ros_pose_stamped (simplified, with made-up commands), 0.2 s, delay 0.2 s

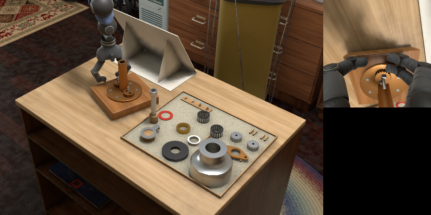R 572 -562 57, -1 0 -100, -57 82 0, 45, tips 0 -34 159, 15 33 160, -15 33 160. Base. Camera 2101 -10 1175, -77 -16 -62, -21 98 0
pose: {position: {x: 0.5716, y: -0.5618, z: 0.0568}, orientation: {x: 0.301, y: -0.954, z: 0.001, w: 0.004}}
gripper: {position: 0.0449}
thumb: {thumb_x: 0.0000, thumb_y: -0.0344, thumb_z: 0.1589}
index: {index_x: 0.0152, index_y: 0.0328, index_z: 0.1599}
middle: {middle_x: -0.0152, middle_y: 0.0330, middle_z: 0.1602}
base: {forward: 0.0000, left: 0.0000, turn_left: 0.000}

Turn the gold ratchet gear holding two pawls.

pose: {position: {x: 0.5789, y: -0.5590, z: 0.0560}, orientation: {x: 0.301, y: -0.954, z: 0.001, w: 0.003}}
gripper: {position: 0.0447}
thumb: {thumb_x: 0.0000, thumb_y: -0.0342, thumb_z: 0.1588}
index: {index_x: 0.0152, index_y: 0.0325, index_z: 0.1598}
middle: {middle_x: -0.0152, middle_y: 0.0327, middle_z: 0.1601}
base: {forward: -0.0001, left: -0.0001, turn_left: 0.000}
